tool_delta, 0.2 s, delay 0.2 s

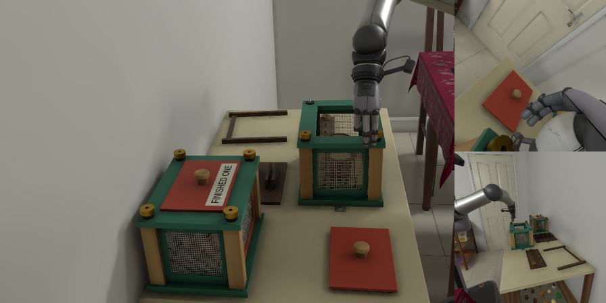R 257 482 998, 0 100 0, -29 0 -96, 21, tips 15 28 102, 20 61 105, 6 62 106, -8 34 55. Base. Camera 661, -4 44 90, 100 9 0

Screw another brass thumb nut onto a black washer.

R509476502500500461516t495483502i500499500m500500500r500500500 B500500500
